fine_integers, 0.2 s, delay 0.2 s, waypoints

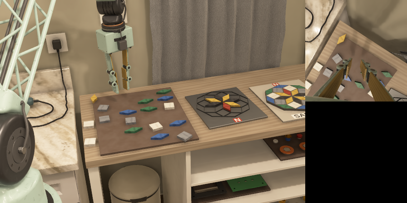R 636 573 83, 1 -1 -100, 100 3 1, 37. Camera -43 -733 792, 47 74 -48, 83 -56 -6
63566,57253,8277,21799,22422,-23,3658

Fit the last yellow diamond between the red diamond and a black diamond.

56417,64535,7277,23255,21170,-11,3657
